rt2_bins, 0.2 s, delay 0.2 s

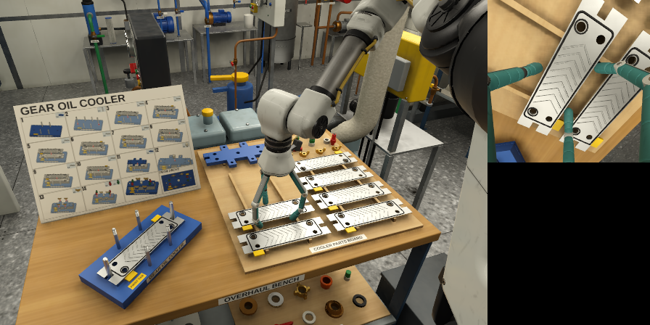R 242 -448 878, 0 -1 -100, -42 91 -1, 86, tips 0 -50 200, 42 24 199, -43 25 199. Base. Camera 244 213 1483, 9 -82 -56, -99 -12 1

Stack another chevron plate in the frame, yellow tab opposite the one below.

0 128 128 128 128 128 128 148 128 127 127 126 127 128 130 126 128 128 128 128
